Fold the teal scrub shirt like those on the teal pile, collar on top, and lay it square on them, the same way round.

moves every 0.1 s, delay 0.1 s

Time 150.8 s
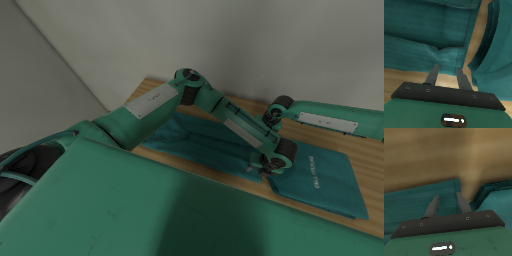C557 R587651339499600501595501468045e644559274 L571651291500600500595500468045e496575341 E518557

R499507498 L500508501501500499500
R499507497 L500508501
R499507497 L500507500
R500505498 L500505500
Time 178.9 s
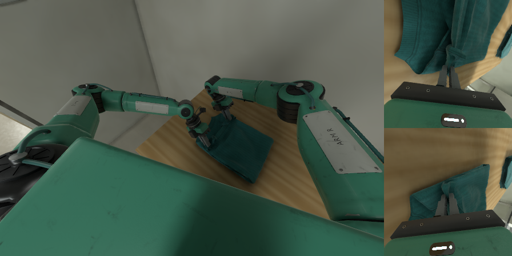C557 R554650363548577458558436449008e577569316 L521649322548577458558436450007e403591343 E518557

L500499499
R501499498
hold
hold
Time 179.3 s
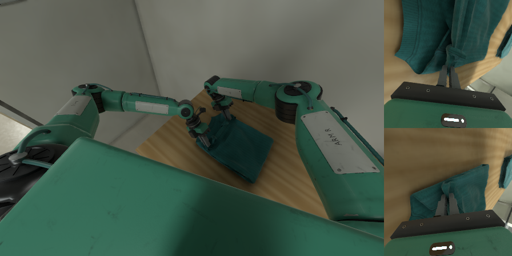C557 R554650363549576457557435450008e576569316 L521649322548577458558436450007e403591343 E518557

L502499498
hold
hold
hold
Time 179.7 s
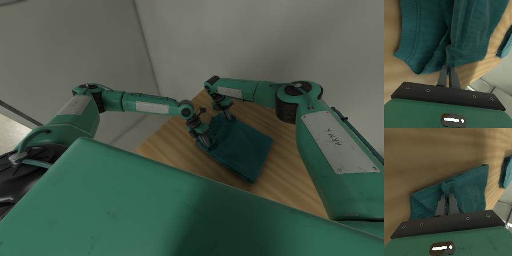C557 R554650363549576457557435450008e576569316 L521649322548577458558436450007e403591343 E518557

hold
L500499499500500499500
hold
R501498498500500501510 L501499498500500500509
R502497497500500501508 L502498497
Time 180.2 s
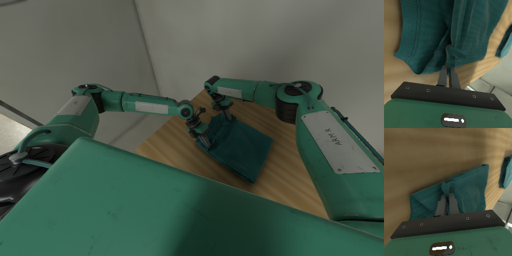C557 R554650363549576457557435450009e576569316 L521649322549576458558435450007e403591343 E518557

R503497497500500500507 L503497497500500500516
R503497497 L503496497
R503496497500500500517 L503496497500500500508
R503496496 L503496497
